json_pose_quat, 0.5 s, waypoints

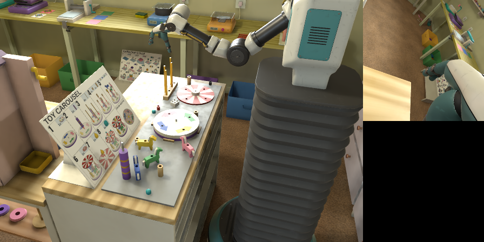R 642 -307 1038, 9 -15 -99, 93 -33 13, 96, tips 15 -12 123, 24 105 124, 6 106 125, -10 40 66, -21 39 60. Base. Camera 115 1098 1652, 23 -78 -58, -96 -29 0
{"arm": {"position": [0.642, -0.307, 1.038], "rotation": [0.085, 0.816, 0.571, -0.006], "gripper": 0.096, "thumb": [0.015, -0.012, 0.123], "index": [0.024, 0.105, 0.124], "middle": [0.006, 0.106, 0.125], "ring": [-0.010, 0.040, 0.066], "little": [-0.021, 0.039, 0.060]}, "base": [0.000, 0.000, 0.000]}

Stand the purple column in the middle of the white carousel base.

{"arm": {"position": [0.656, -0.240, 1.063], "rotation": [0.001, 0.788, 0.615, 0.000], "middle": [0.005, 0.106, 0.125]}, "base": [0.000, 0.001, 0.002]}
